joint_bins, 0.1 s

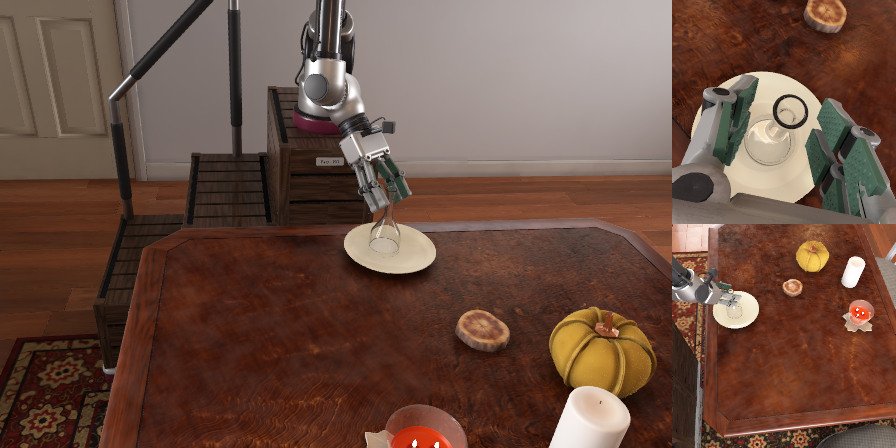R joints 100 26 134 113 32 29, 325 -537 136, 39 -58 -71, -83 -56 -1, 55. Camera 15 -1547 695, 17 84 -52, 99 -16 7

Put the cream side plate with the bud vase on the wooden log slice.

134 124 130 112 133 153 118
